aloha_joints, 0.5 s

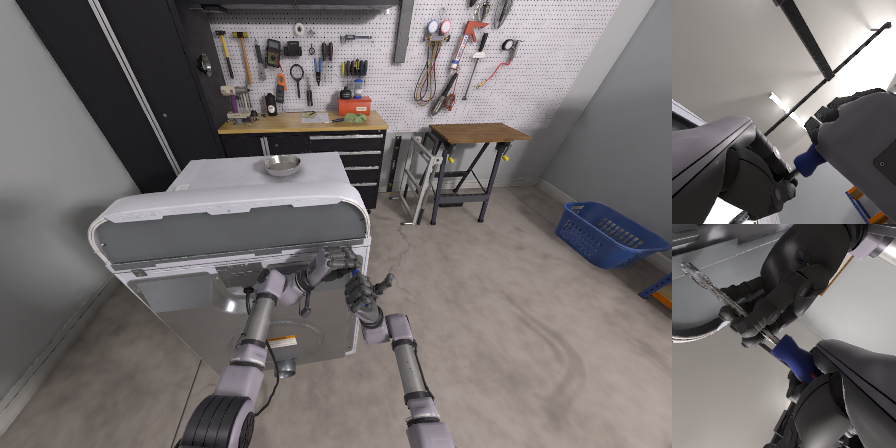R joints 30 -6 58 160 -87 90, 567 -86 964, 9 -38 92, -1 93 38, 17, tips 11 7 124, 21 41 66, 5 38 64, -11 36 61, -27 36 54. L joints 47 -4 47 122 -77 -95, 638 -54 907, 18 -98 -3, 0 3 -100, 0, tips 15 -42 123, 21 -49 125, 5 -47 123, -11 -49 121, -28 -48 109. Torso joints 262. Base. Head 0 40. Camera 243 1 1385, 76 0 -65, 0 -100 0
[0.817, -0.077, 0.818, 2.136, -1.347, -1.659, 0.00, 0.015, -0.042, 0.123, 0.021, -0.049, 0.125, 0.005, -0.047, 0.123, -0.011, -0.049, 0.121, -0.028, -0.048, 0.109, 0.520, -0.098, 1.021, 2.801, -1.523, 1.569, 0.18, 0.011, 0.007, 0.124, 0.021, 0.041, 0.066, 0.005, 0.038, 0.064, -0.011, 0.036, 0.061, -0.027, 0.036, 0.054, 0.262, 0.000, 0.000, 0.000, 0.001, 0.698]

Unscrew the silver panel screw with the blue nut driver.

[0.839, -0.072, 0.780, 2.143, -1.357, -1.666, 0.00, 0.023, -0.079, 0.101, 0.019, -0.024, 0.112, 0.005, -0.041, 0.119, -0.010, -0.043, 0.119, -0.029, -0.044, 0.108, 0.681, -0.096, 0.740, 2.852, -1.791, 1.385, 0.22, 0.011, 0.007, 0.124, 0.021, 0.042, 0.058, 0.005, 0.043, 0.063, -0.011, 0.036, 0.053, -0.027, 0.037, 0.052, 0.263, 0.000, 0.000, 0.000, 0.001, 0.699]
